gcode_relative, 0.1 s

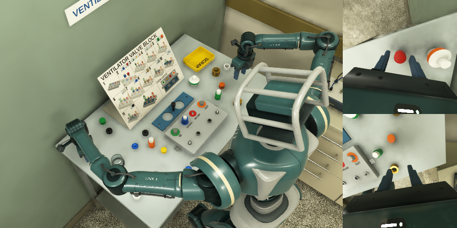R 440 -303 151, 0 -1 -100, 9 -100 1, 41. L 557 473 36, 0 1 -100, 97 -26 0, 52. Base. Camera -213 564 1299, 47 -33 -82, -59 -81 -1

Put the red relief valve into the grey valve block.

T2 G91 G1 X0.1 Y-0.3 Z-0.6
